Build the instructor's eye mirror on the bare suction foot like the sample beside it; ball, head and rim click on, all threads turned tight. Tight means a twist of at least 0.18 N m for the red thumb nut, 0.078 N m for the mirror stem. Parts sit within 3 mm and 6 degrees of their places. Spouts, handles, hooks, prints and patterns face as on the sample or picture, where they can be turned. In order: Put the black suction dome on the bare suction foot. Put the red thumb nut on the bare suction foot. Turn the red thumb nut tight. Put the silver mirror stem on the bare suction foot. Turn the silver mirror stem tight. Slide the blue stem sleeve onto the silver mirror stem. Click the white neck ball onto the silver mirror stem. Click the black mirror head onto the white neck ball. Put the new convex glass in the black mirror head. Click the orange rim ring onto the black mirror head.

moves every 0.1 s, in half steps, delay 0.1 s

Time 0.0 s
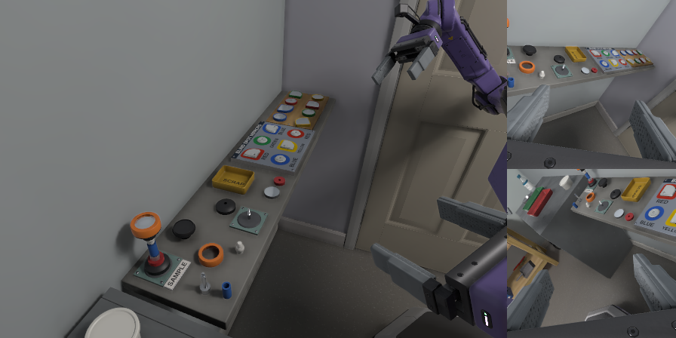C537 R581572433438549439456543579094e678601472 L546571313461535585584477548094e619602222

hold
B505500500
B519500500
B534500500
B543500501
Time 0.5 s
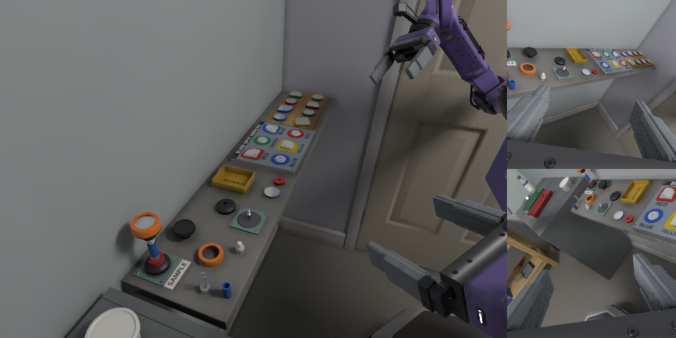C537 R579572434438549439455542579094e675601473 L543571313460534585585478548094e617602223

B540500501
B526500501
hold
hold
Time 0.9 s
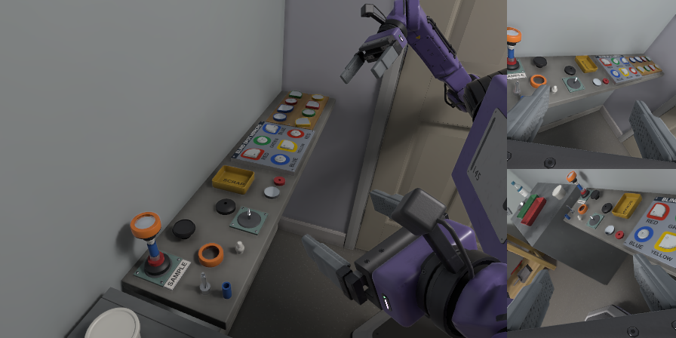C537 R562573438439550438456543579094e660601476 L527572317461535585584477549094e602602226

hold
hold
hold
hold
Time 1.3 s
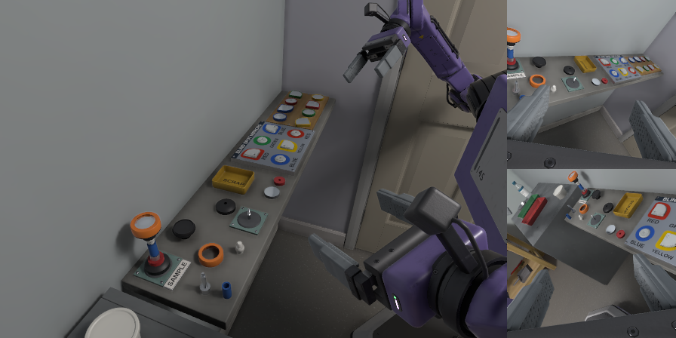C537 R564572437438549439456543579094e661601476 L529571317460535585584477549094e602602226

hold
L491496508494494499500
L477496520485488496500
L460492537474480494500
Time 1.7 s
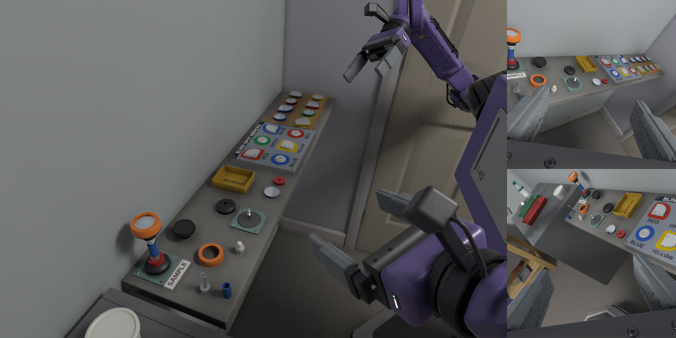C537 R564572437438549439455543579094e660601476 L528571317460536584584478550094e602601226

L447490550466474492500
L436488563463468491500
L428490568461466492500
L427496571461466492500
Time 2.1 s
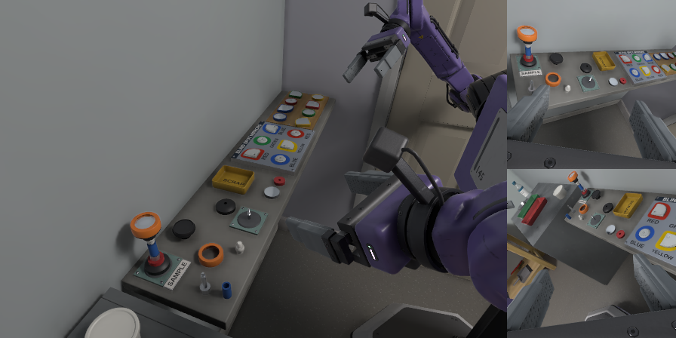C537 R564572437438549439456542579094e661601476 L521570324452551571576484563094e591584223

L429502567461466492500
L443512555464470493500
L456518539469474494500
L474516522479482497500
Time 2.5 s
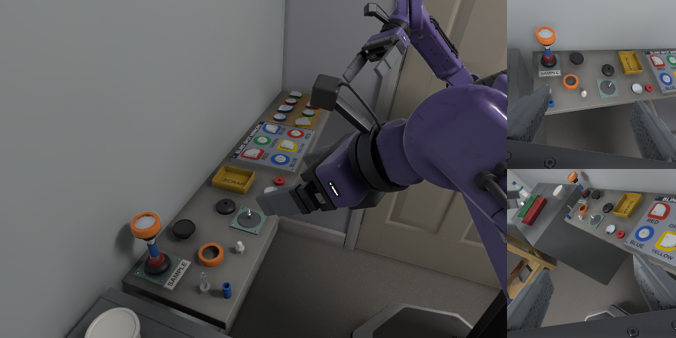C537 R564572437438549439456543579094e661601476 L510571335443567548562496578094e574552233

hold
hold
L500502500
hold
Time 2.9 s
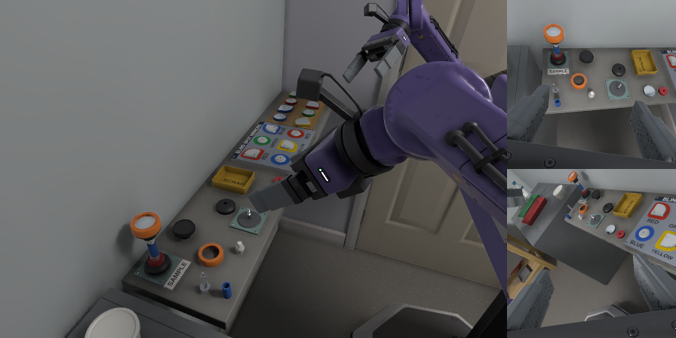C537 R564572437438549439455543579094e660601476 L509572336441569542559500581094e572547236

hold
L489510519498498497462
L476520540497496492500
L459544568495492489500
L448564591493490486500
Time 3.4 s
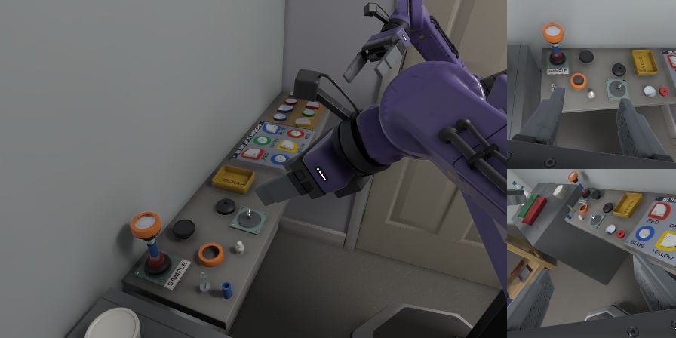C537 R564572437438549439455542579094e660601476 L508573338442570541558500581056e570545238

L441584602492490484500
L439594609492488484500
L439600609492488484500
L440600611492488484500
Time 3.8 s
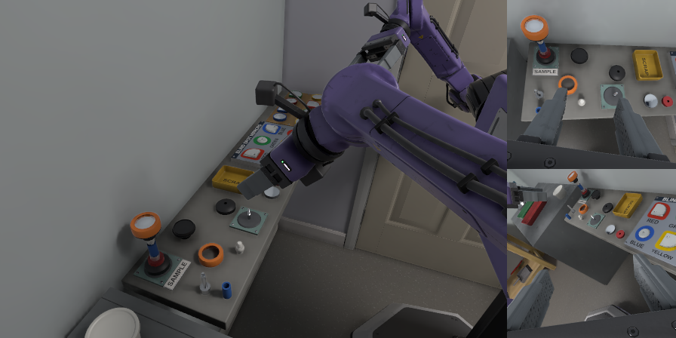C537 R564572437438549439456543579094e660601476 L500584352446576535554499584056e559537254

L439602609492488484500
L439604609492488484500
L440606608492488484500
L442604604492488484500
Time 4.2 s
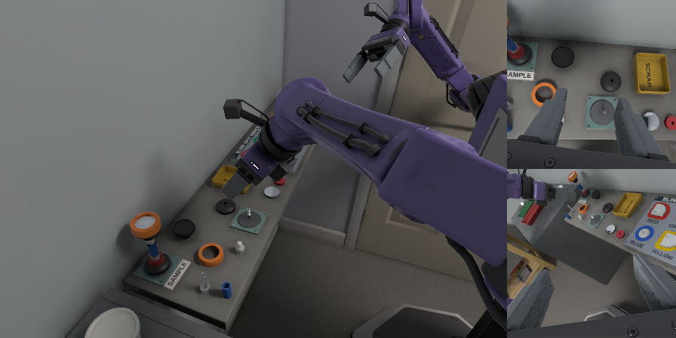C537 R564572437438549439456542579094e660601476 L490601370452583527547499588056e544539281

L451594589491490487500
L462578572493492490500
L475552546496494493500
L487530523
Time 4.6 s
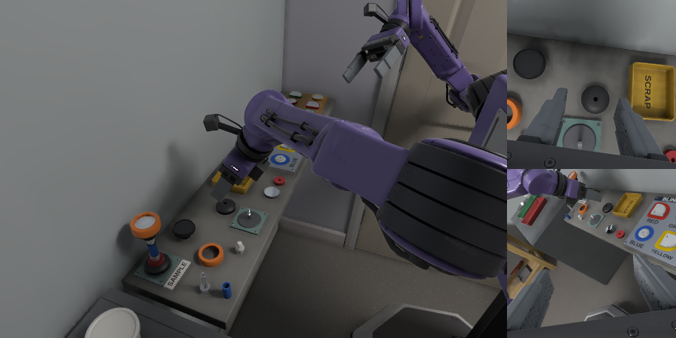C537 R564572437438549439456543579094e660601476 L483615384457588520543500590056e539547299

L494512509
hold
hold
hold
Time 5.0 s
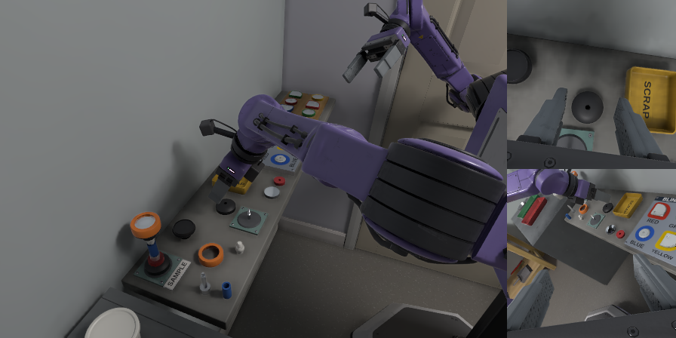C537 R564572437438549439455543579094e660601476 L482617386457588519542500591056e539548301

L497518499
L494536499
L494552499
L497556499
L500546500
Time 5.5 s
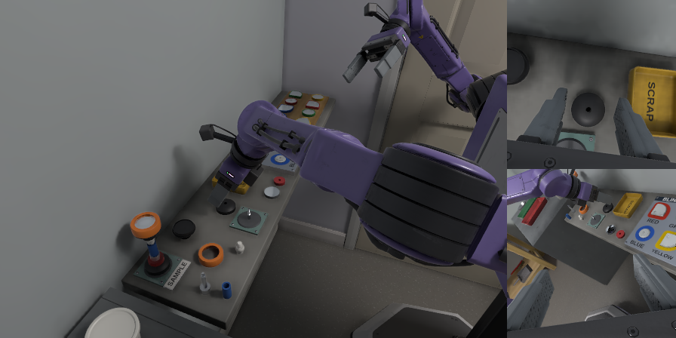C537 R564572437438549439455543579094e660601476 L481621386457588519542500591056e538550301

L500534500
L500520500
hold
hold
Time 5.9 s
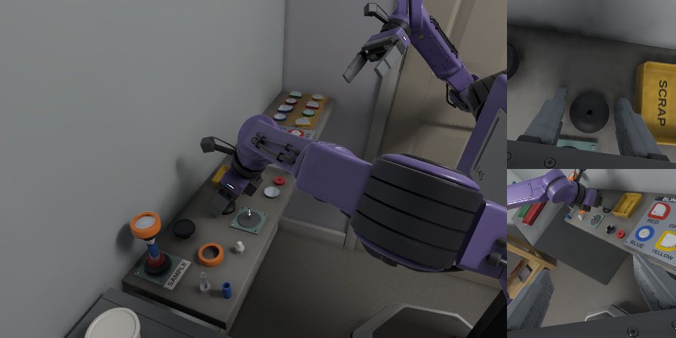C537 R564572437438549439455543579094e660601476 L481627386457588519542500591056e537553302

L502502499501500502485
hold
hold
L500500500500500500492
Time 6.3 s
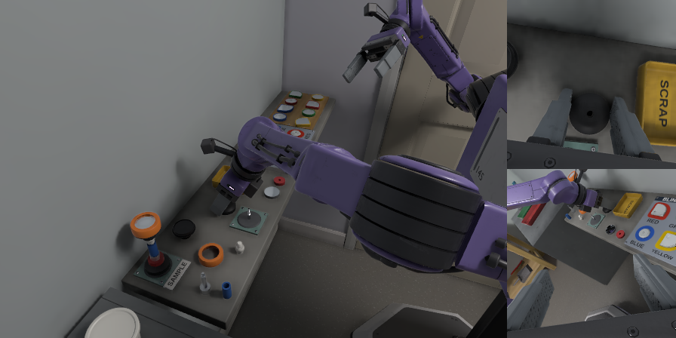C537 R564572437438549439455543579094e660601476 L481628386457588520542500591045e537553302

hold
hold
L500500500500500500504
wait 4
L502476496500502500500
L512450489500506500500
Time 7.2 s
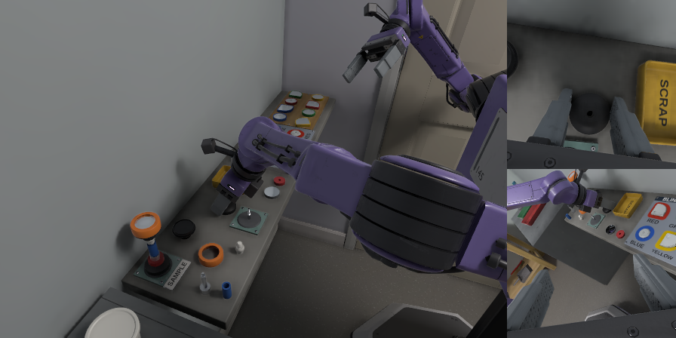C537 R564572437438549439455543579094e660601476 L481628386457588520542500591045e537553302

L537424473500510500500
L565418454500512500500
L578438445500512500500
L577468446499510498500
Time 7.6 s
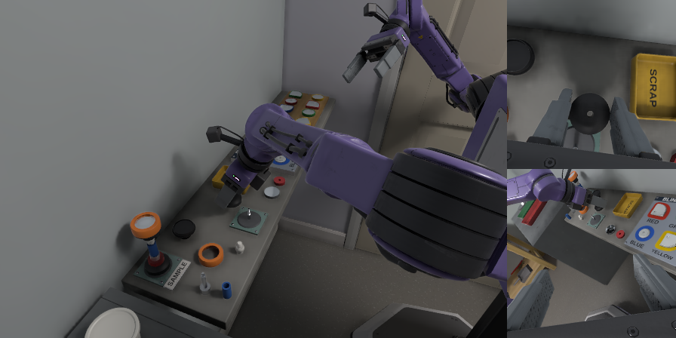C537 R564572437438549438455543579094e660601476 L486618382457588522546500589045e539548296

L555492460499508498500
hold
hold
hold
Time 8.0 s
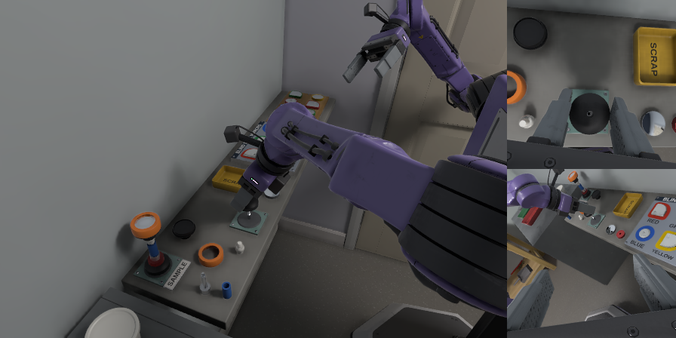C537 R564572437438549439455543579094e660601476 L494615376459588523549500587045e542543286

hold
hold
L500506500
L501512502
L501516502
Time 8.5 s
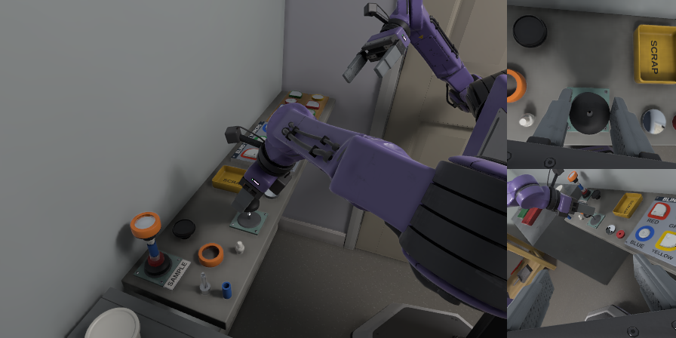C537 R564572437438549439455543579094e660601476 L495616376459588523550500587045e541543286

L500518500
L500518500
L500520500
L500524500
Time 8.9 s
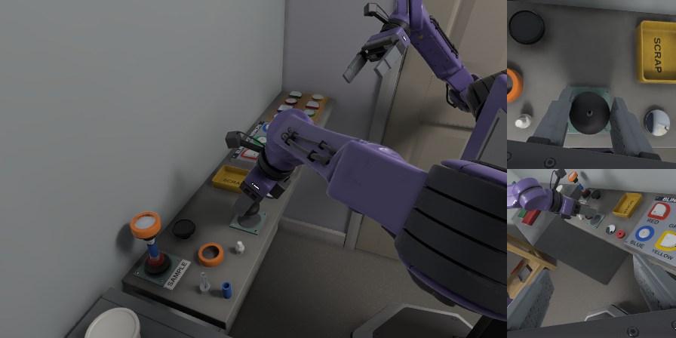C537 R564572437438549439455543579094e660601476 L495618376459588523549500587045e541544286

L502528499
L502534499
L502534499
L500528500
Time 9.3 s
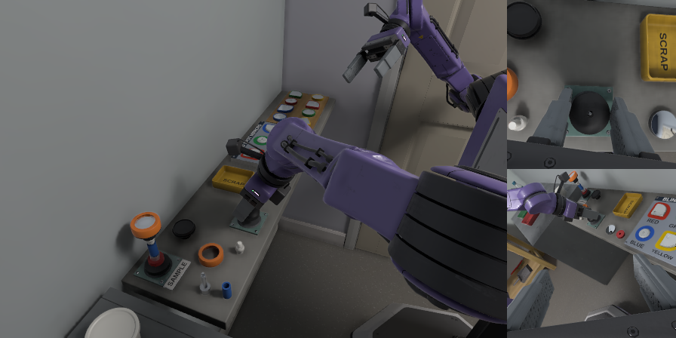C537 R564572437438549439455543579094e660601476 L495623376459588523549500587045e540546287

L500520500
L500512500
hold
hold
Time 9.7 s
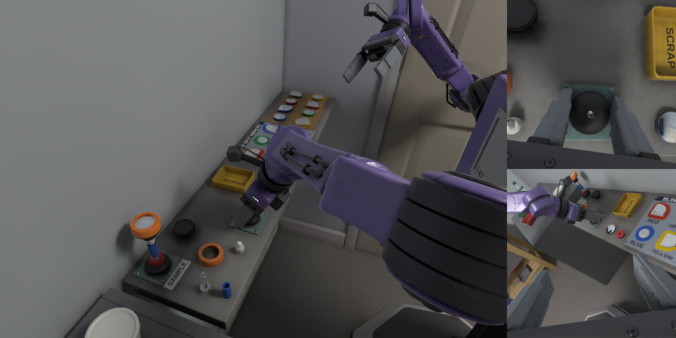C537 R564572437438549439455543579094e660601476 L495626376459588523550500587045e539547287

hold
L500502500500500500513
hold
hold
hold
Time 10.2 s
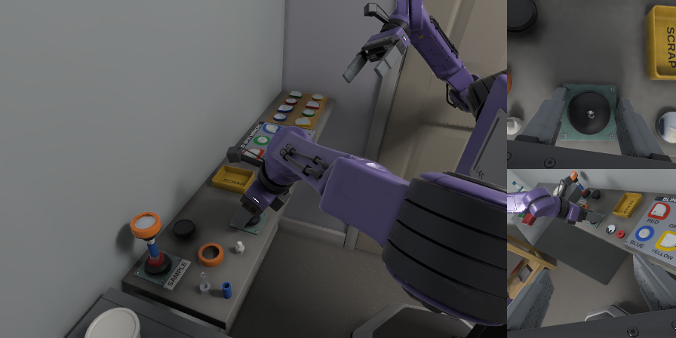C537 R564572437438549439455543579094e660601476 L495626376459588523550500587058e539547287

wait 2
L501488502500510500500
L503478505501520502500
L510464518503534501500
L517456529504542502500
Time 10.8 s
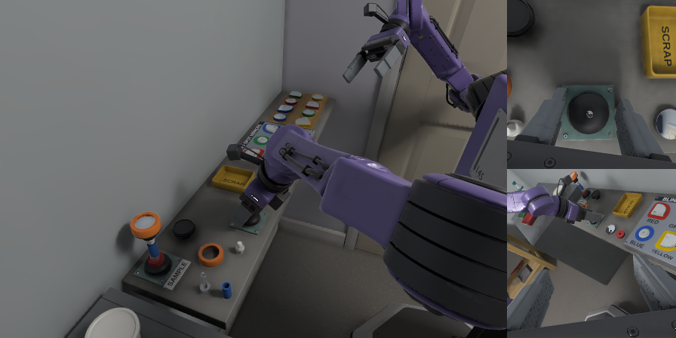C537 R564572437438549439455543579094e660601476 L495625376460588526554500584058e539547287

L527456547504548502500
L534460561504552502485
L540470574504554502500
L545478581504554502500
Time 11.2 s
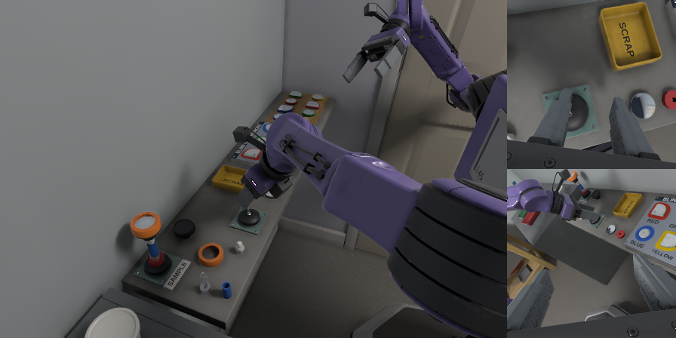C537 R564572437438549439455543579094e660601476 L500618384468587538575499566043e540547286

L546488582504554502500
L548494581506554501500
L548500581507554503500
L547504580507554503500
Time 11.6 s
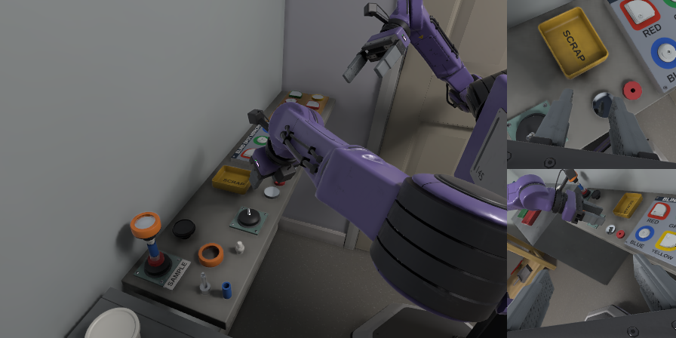C537 R564572437438549439456543579094e660601476 L506616395478586546589499545043e538550289

L544508576505554504500
L541510569504554502500
L535514556504548502500
L527514540504540502500
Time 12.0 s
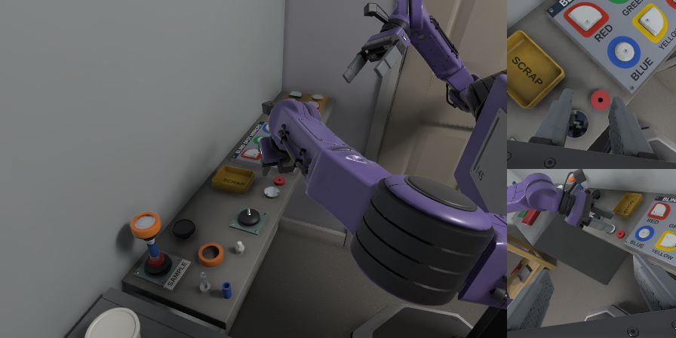C537 R564572437438549439456543579094e660601476 L513617406490585552598500519043e536555296

L517510525503526501500
L509506513503514501500
hold
hold
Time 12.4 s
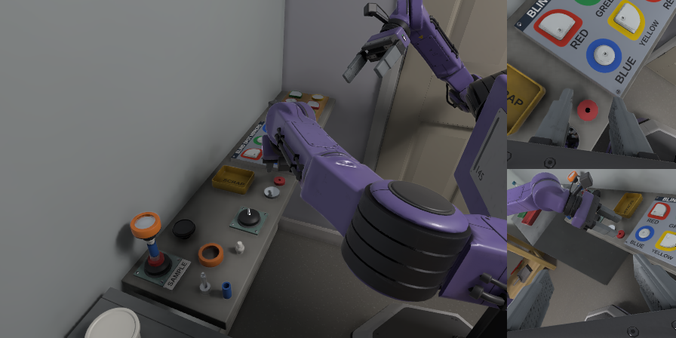C537 R564572437438549439455543579094e660601476 L516619410498584554600500505043e536559299

hold
L499500498
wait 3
L499500498
hold
hold
L500514500500502500500
L500530500
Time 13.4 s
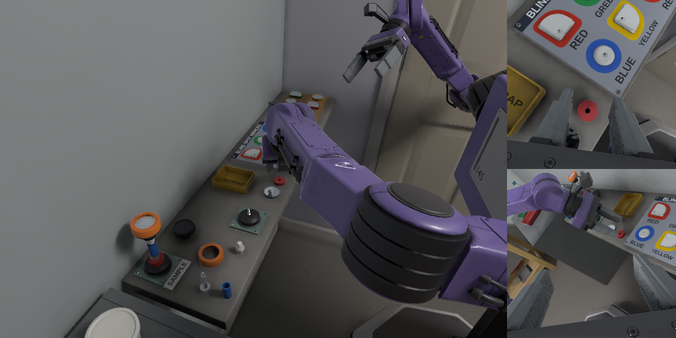C537 R564572437438549439455543579094e660601476 L516619410498584555600500504043e535560299

L500542500
L498546501
L500538500
L500528500
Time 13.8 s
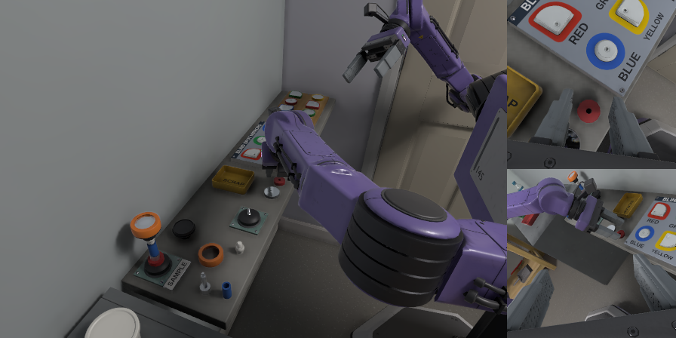C537 R564572437438549439456543579094e660601476 L516624410498584555600500504043e535562299

L500518500
hold
L500504500
L500500500500500500478
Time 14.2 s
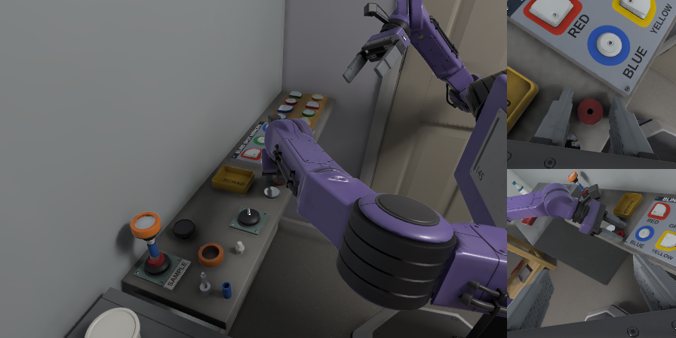C537 R564572437438549439455543579094e660601476 L515628410498584555600500504043e535564300

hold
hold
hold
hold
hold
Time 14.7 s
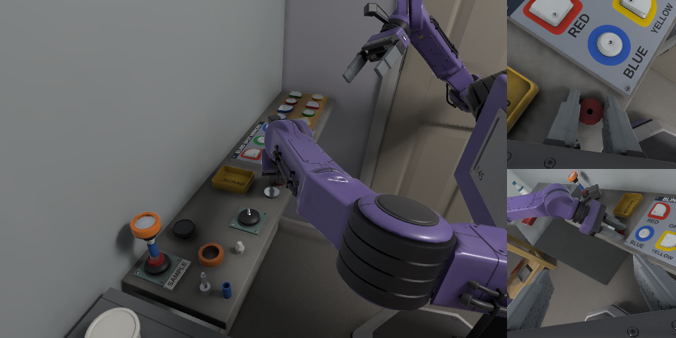C537 R564572437438549439455543579094e660601476 L515628410498584555600500504029e535564300

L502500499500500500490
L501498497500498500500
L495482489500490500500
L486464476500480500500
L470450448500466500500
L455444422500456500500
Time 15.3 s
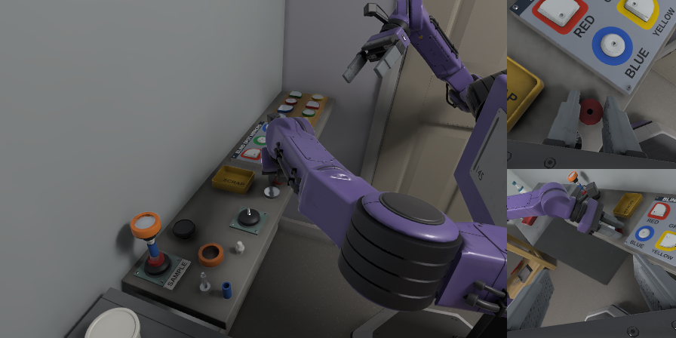C537 R564572437438549439455543579094e660601476 L514624408494584554599500512029e535561297

L443448398500450500500e519440422
L436456384500446500500e523444417
L434466378499444498500
L433474379499444498500
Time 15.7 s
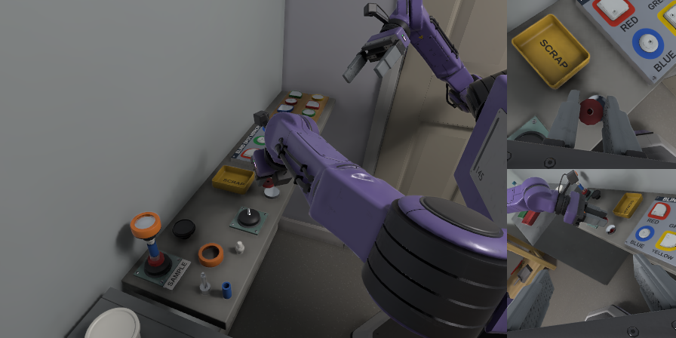C537 R564572437438549438455543579094e660601476 L506617394481583552594500534029e537554288

L442486392499450498500
L452496412498458501500
L469502444498472501500
L483502468
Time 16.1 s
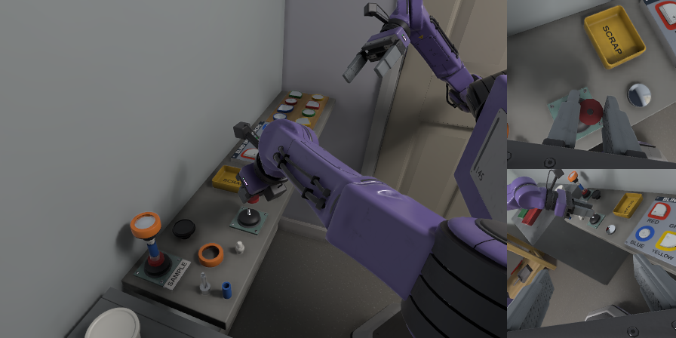C537 R564572437438549439455543579094e660601476 L497615378469584545582500557028e540550277

L492500488
hold
hold
hold
L503506501
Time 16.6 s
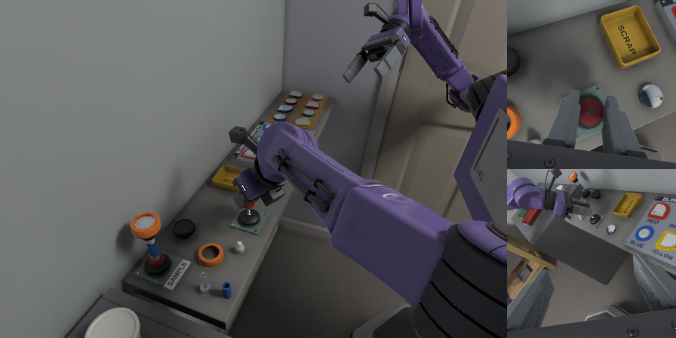C537 R564572437438549439455543579094e660601476 L495615376467584543580500560028e541549275

L503512501
L503518501
L501518502
L501518502
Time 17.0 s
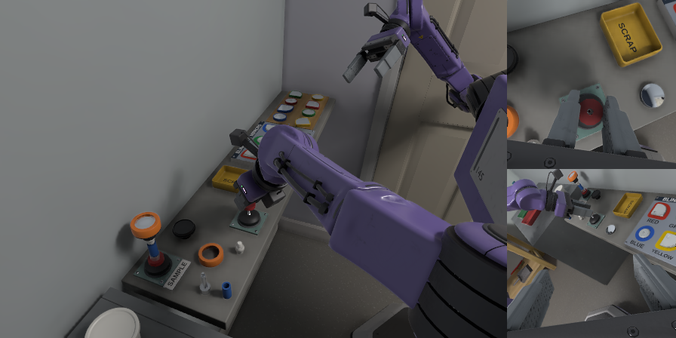C537 R564572437438549439455543579094e660601476 L496617376467584543580500560028e541550276

L500518500
L500518500
L500516500
L500514500
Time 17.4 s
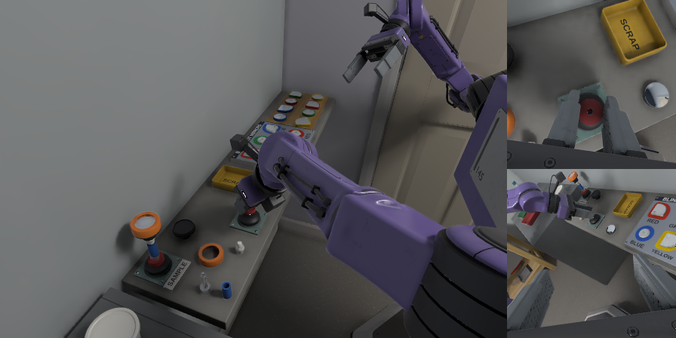C537 R564572437438549439455543579094e660601476 L496620376467584543580500560028e540551276

L500512500
hold
hold
hold
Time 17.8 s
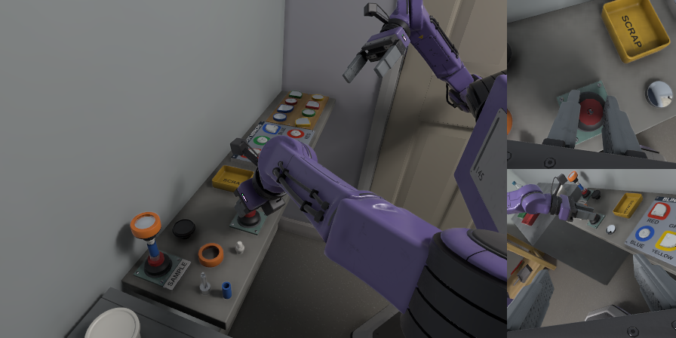C537 R564572437438549439455543579094e660601476 L496621376467584543580500560028e540551276

hold
L500502500500500500510
hold
hold
L500500500
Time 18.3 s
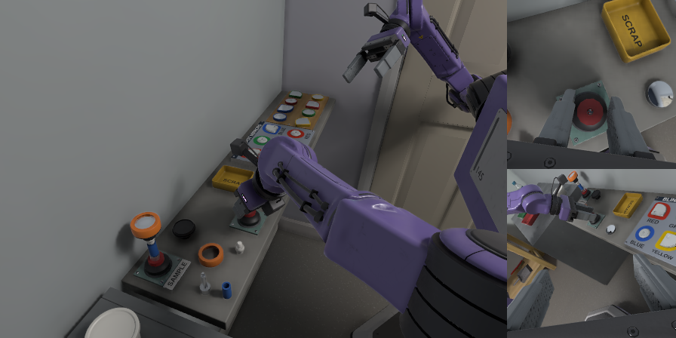C537 R564572437438549439455543579094e660601476 L496622376467584543580500560038e540551276

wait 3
L502502499488500489500
L502504496475500481500
L502504496464500471500
L504504495459500468500
L507504496458500466500
